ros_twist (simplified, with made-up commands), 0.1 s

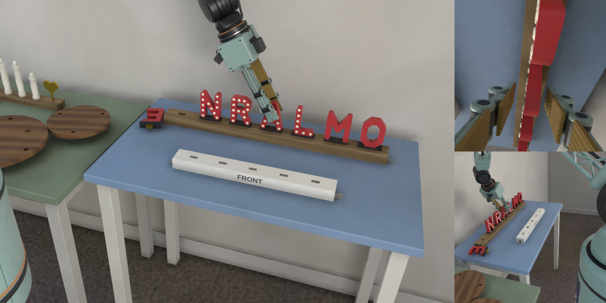R 732 -503 861, 0 -51 -86, 100 1 0, 48. Camera -467 -734 1495, 80 25 -54, 31 -95 3

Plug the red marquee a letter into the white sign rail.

twist: {linear: {x: 0.009, y: 0.007, z: 0.002}, angular: {x: 0.00, y: 0.00, z: 0.00}}
gripper: {position: 0.008}
